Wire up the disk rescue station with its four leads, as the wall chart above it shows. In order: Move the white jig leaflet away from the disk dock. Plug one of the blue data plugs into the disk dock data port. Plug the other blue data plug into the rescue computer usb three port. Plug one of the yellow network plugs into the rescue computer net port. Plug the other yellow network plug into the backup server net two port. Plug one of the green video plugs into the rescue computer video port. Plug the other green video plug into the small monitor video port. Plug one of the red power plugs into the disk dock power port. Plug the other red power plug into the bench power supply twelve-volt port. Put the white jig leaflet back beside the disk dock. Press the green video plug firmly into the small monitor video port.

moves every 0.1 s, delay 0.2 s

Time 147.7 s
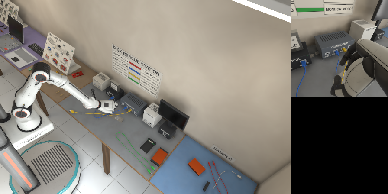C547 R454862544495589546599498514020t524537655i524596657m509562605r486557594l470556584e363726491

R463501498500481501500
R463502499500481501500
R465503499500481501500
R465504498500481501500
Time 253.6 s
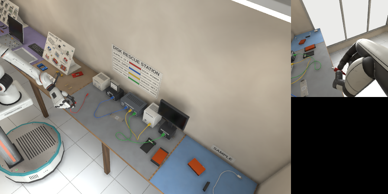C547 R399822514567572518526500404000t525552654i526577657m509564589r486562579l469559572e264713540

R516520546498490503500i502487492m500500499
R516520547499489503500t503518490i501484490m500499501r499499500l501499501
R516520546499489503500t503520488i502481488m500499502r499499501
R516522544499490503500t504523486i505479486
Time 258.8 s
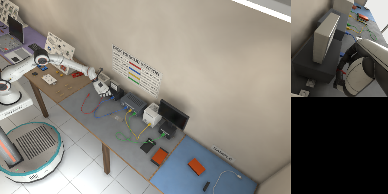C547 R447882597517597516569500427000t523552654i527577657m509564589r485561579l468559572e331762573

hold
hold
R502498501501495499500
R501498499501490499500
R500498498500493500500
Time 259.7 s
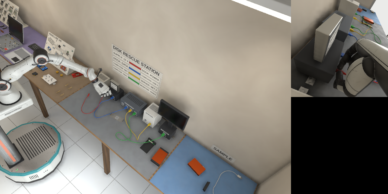C547 R447882597516597518575500434000t523552654i527577657m509564589r485561579l468559572e331760571

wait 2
R499498499t504520489i504480487
R501498501t501507497i501493496
Rt500499500i500501500
Rt500499500
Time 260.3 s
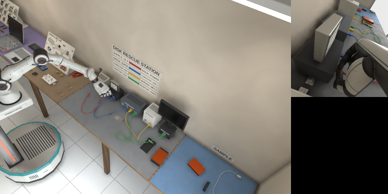C547 R447882597516597518575500434000t523552655i526577657m509564589r485561579l468559572e331760571

Rt500498500i500502500
R499498500t501498500i500503500
R499497500t501494500i499507500m500499503r500499502l500499502
R499495499t501490500i499512500m500499508r500500505
R498491498500499500500t500486501i498515499m500499508r500499506l501498507
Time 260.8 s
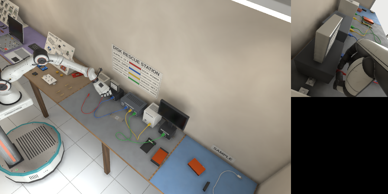C547 R447881597516597518575500434002t523549655i526580657m509564589r485561579l468559572e331760571

R495485496501497500500t500492501m500500509r501495507l501499504
R491478493501496499500t500498500m500499508r501496506l502498507
R486474492501495499500t500501499m500499506r500499507l501499505
R476475493502494499500m499499504l501498504
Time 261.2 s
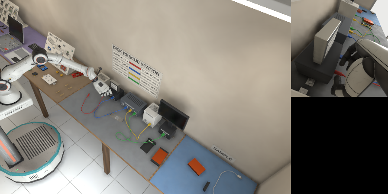C547 R446876596516597519577500436022t524536656i524596656m509563600r486557588l469557578e328754568

R466478492502493500500l501500502
R457480491502492500500m500500501r500500501l501500502
R453482491502492499500
R453489491502492499500
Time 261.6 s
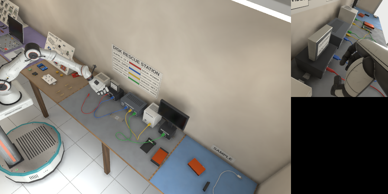C547 R435866593516596523583500444021t524537655i524596656m508561605r486557593l470555584e317739562

R457498492502492500500
R463505493502494501500
R469509494501495501500
R475511495501495501500
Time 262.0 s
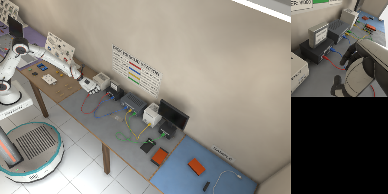C547 R416862589515595527589499454021t524537655i524597656m509562605r486557594l470555585e305728557

R478511496501496500500
R479511496501496500500
R479512496501496500500
R480511496502496500500
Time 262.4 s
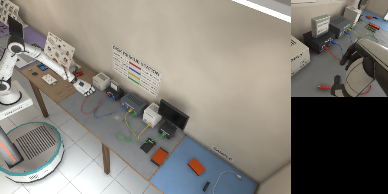C547 R405867587513595529592500460021t524537655i524597656m509562605r486557594l470555585e303727556

R481510496502497500500
R484508497501497500500
R489505499
R494502499
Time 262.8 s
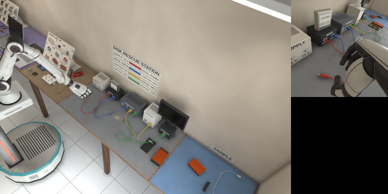C547 R396872586512594532594500465021t524537655i524597656m509562605r486557594l470555585e302726554

hold
hold
hold
R501503503500498500500t501505500i500495500
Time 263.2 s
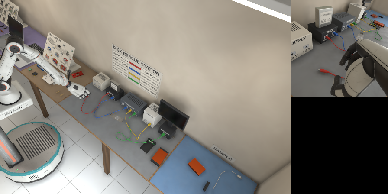C547 R394873586511594532594500466021t524537655i524597656m509562605r486557594l470555585e302726554

R504508507500497500500
R508514512500496500500i501495500
R511519516500495500500i500496500
R513522519500494500500t500501500i500497500
